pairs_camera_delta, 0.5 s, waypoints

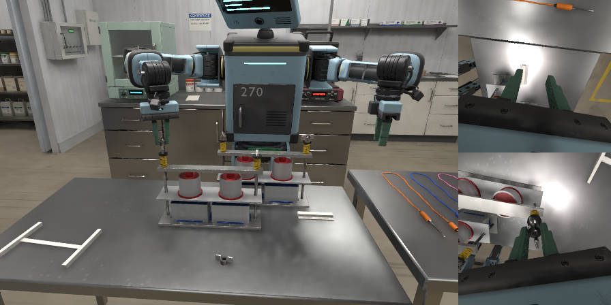R -214 -39 957, 0 93 36, -94 12 -31, 21. L 455 -40 903, 0 94 35, -19 35 -92, 42. Base. Camera 587, 0 -94 -35

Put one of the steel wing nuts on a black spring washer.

R: position x=+0 y=+12 z=+5 rotation rx=-0.5 ry=+0.1 rz=-0.3 grip=-21 | L: position x=+0 y=+0 z=+0 | base forward=+0 left=+0 turn_left=+0.0
